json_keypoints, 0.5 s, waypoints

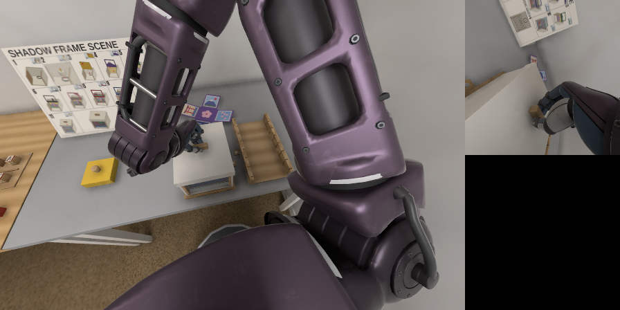R 381 -48 145, -6 -46 -89, 98 -21 4, 9, tips 12 27 104, 19 49 106, 6 50 105, -8 36 47, -18 35 42. Base. Camera 113 -30 501, 48 -22 -85, -42 -91 0
{"arm": {"points": [388.3, 6.8, 251.1, 366.2, -44.9, 144.1, 394.9, -51.0, 145.1], "thumb": [11.8, 27.4, 104.4], "index": [19.2, 49.2, 105.5], "middle": [5.8, 49.7, 105.5], "ring": [-8.3, 36.3, 47.1], "little": [-18.2, 35.3, 42.3]}, "base": [0.0, 0.0, 0.000]}

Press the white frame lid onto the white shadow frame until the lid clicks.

{"arm": {"points": [389.4, 7.2, 251.9, 363.8, -44.2, 145.2, 397.0, -51.6, 146.2], "thumb": [12.3, 24.0, 104.6], "index": [19.7, 52.6, 105.8], "middle": [5.6, 52.9, 105.5], "ring": [-8.4, 36.5, 47.1], "little": [-17.8, 34.9, 42.6]}, "base": [0.0, 0.1, 0.000]}
